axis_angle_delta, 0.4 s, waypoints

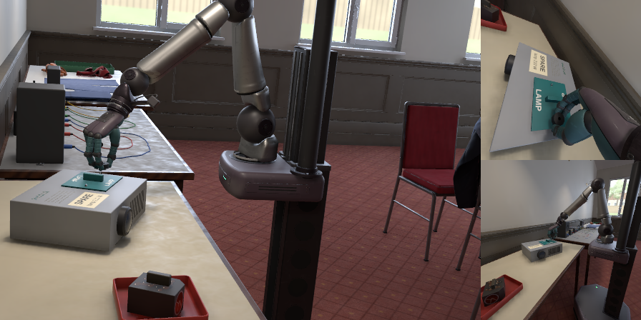R 494 165 133, -1 1 -100, 74 67 0, 18, tips 15 28 124, 24 61 126, 6 61 125, -10 43 56, -22 41 51. Camera 473 1743 539, -20 -95 -23, -98 19 9

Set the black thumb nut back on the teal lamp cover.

position: 0.5 -0.2 -0.3; rotation: -0.21 -0.69 -0.69 0.7; gripper: 0.4; thumb: 0.2 1.5 -0.4; index: -0.2 -0.9 -0.3; middle: 0.0 -0.5 -0.2; ring: 0.0 0.0 0.0; little: 0.0 0.0 0.0
